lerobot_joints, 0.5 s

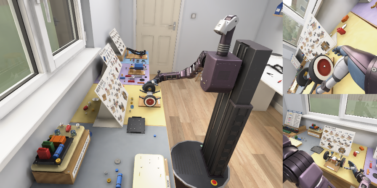R joints 2 47 -6 74 135 -60 2, 454 -272 72, 3 100 -1, 97 -3 -25, 81, tips 12 -22 96, 18 101 97, 3 102 98, -10 102 95, -23 96 79. Torso joints 614. Base. Camera 486 997 734, 3 -86 -50, -100 -5 3
{"j1.pos": 2.4, "j2.pos": 47.1, "j3.pos": -5.6, "j4.pos": 73.8, "j5.pos": 135.3, "j6.pos": -59.5, "j7.pos": 2.3, "grip.pos": 100, "thumb_x.pos": 12.4, "thumb_y.pos": -22.2, "thumb_z.pos": 96.3, "index_x.pos": 17.6, "index_y.pos": 101.1, "index_z.pos": 96.8, "middle_x.pos": 3.4, "middle_y.pos": 101.9, "middle_z.pos": 98.2, "ring_x.pos": -10.4, "ring_y.pos": 102.1, "ring_z.pos": 94.8, "little_x.pos": -23.2, "little_y.pos": 96.3, "little_z.pos": 79.3, "t1.pos": 614.3, "forward.pos": 0.0, "left.pos": 0.0, "turn_left.pos": 0.0}

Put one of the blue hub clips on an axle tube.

{"j1.pos": 2.9, "j2.pos": 47.3, "j3.pos": -5.3, "j4.pos": 72.2, "j5.pos": 135.6, "j6.pos": -61.0, "j7.pos": 1.9, "grip.pos": 100, "thumb_x.pos": 13.4, "thumb_y.pos": -15.2, "thumb_z.pos": 101.3, "index_x.pos": 19.6, "index_y.pos": 93.0, "index_z.pos": 103.0, "middle_x.pos": 4.4, "middle_y.pos": 94.9, "middle_z.pos": 102.2, "ring_x.pos": -10.4, "ring_y.pos": 58.1, "ring_z.pos": 95.8, "little_x.pos": -22.2, "little_y.pos": 74.3, "little_z.pos": 89.4, "t1.pos": 614.3, "forward.pos": 0.0, "left.pos": -0.1, "turn_left.pos": 0.0}
